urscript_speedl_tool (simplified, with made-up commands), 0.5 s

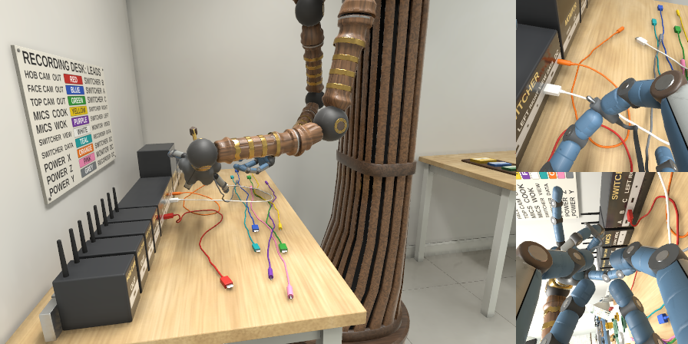R -80 261 1174, -77 16 -62, 54 69 -49, 31, tips 0 -26 179, 25 0 179, 0 25 179, -25 0 179. L -219 267 1056, -23 40 88, 53 -71 46, 5, tips 0 12 163, 115 0 177, 0 -13 163, -116 0 177. Base. Camera 436, -1 25 97, 100 3 0

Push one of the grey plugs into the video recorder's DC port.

right: speedl(in_tool([0.000, 0.000, 0.000, 0.00, 0.00, 0.00]), a=5)
right: rq_move(214)
right: set_thumb([0.000, 0.000, 0.000])
right: set_index([0.000, 0.000, 0.000])
right: set_middle([0.000, 0.000, 0.000])
right: set_ring([0.000, 0.000, 0.000])
left: speedl(in_tool([-0.008, 0.009, -0.043, 0.28, -0.36, 0.53]), a=5)
left: rq_move(255)
left: set_thumb([0.000, 0.000, 0.000])
left: set_index([0.000, 0.000, 0.000])
left: set_middle([0.000, 0.000, 0.000])
left: set_ring([0.000, 0.000, 0.000])
set_base([0.000, 0.000, 0.000])
